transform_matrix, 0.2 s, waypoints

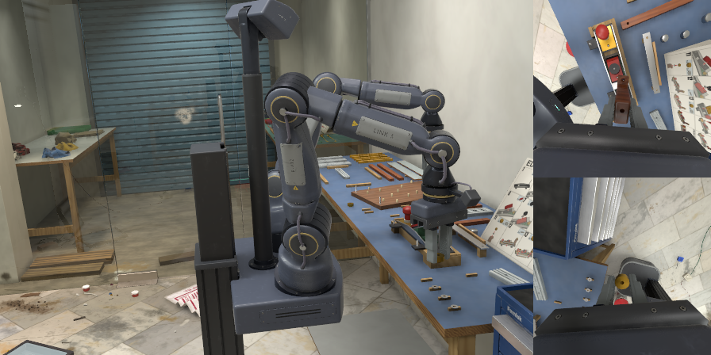R 298 -404 1072, 0 0 -100, -94 -34 0, 25. L 512 106 1109, 0 0 -100, 92 -39 0, 23. Base. Camera -147 -1337 1499, 10 97 -24, 99 -12 -6
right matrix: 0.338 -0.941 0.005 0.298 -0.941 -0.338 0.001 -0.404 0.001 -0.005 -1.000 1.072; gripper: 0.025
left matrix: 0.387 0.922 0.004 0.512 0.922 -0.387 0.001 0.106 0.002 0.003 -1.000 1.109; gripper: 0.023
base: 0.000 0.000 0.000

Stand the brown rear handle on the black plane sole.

right matrix: 0.338 -0.941 0.006 0.298 -0.941 -0.338 0.001 -0.404 0.001 -0.006 -1.000 1.072; gripper: 0.000
left matrix: 0.065 0.998 0.000 0.499 0.998 -0.065 -0.003 0.023 -0.003 0.000 -1.000 1.120; gripper: 0.000
base: -0.001 0.000 -0.001
